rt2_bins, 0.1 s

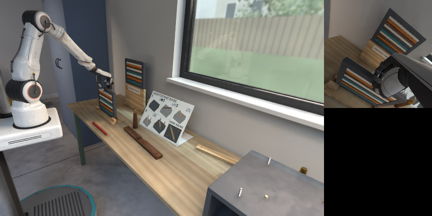R 572 379 1011, 8 3 -100, 99 15 8, 17, tips 22 48 176, 33 87 178, 9 87 177, -14 61 79, -31 59 72. Base. Camera 152 -1095 1461, 52 76 -38, 84 -55 5

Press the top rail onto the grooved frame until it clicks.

0 128 128 129 128 128 128 251 128 127 128 128 129 128 128 129 129 128 128 128 128 128 128 128 128 128
